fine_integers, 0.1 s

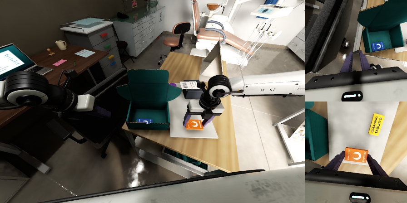R 374 -257 847, 0 0 -100, -16 -99 0, 88. L 425 177 939, 31 -25 -92, -18 -96 20, 26. Base. Head -7 50. Camera 147 -10 1332, 64 -8 -76, -12 -99 0
37410,-25681,84702,31308,-2542,19,8767,42527,17697,93939,28578,-2137,4864,2563,0,0,0,-1210,8692

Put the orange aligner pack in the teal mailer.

37974,-22725,89602,31285,-2513,-36,8283,42503,17708,93936,28574,-2135,4867,2563,-8,0,1,-1209,8689
